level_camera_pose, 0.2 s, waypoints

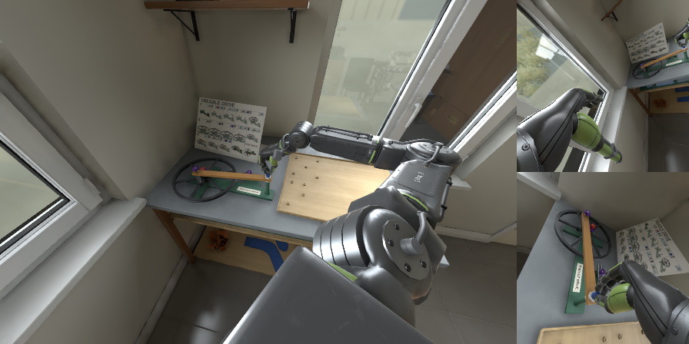R 40 460 519, 0 100 2, -79 -1 62, 0, tips 15 38 125, 24 56 125, 6 50 125, -10 40 66, -22 39 59. L -319 117 -160, -10 97 24, 35 26 -90, 96, tips 15 12 123, 21 -106 124, 4 -106 125, -13 -107 122, -28 -104 102. Base. Head -48 42. Camera 616, 0 67 74, 100 0 0
R510615380500600502421499562000t500500500i500500500m500500500r500500500l500500500 L420529210490597524535526410096t500500500i500500500m500500500r500500500l500500500 B500500500 E500500

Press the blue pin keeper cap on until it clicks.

R510615380501600501421500562003m500505501
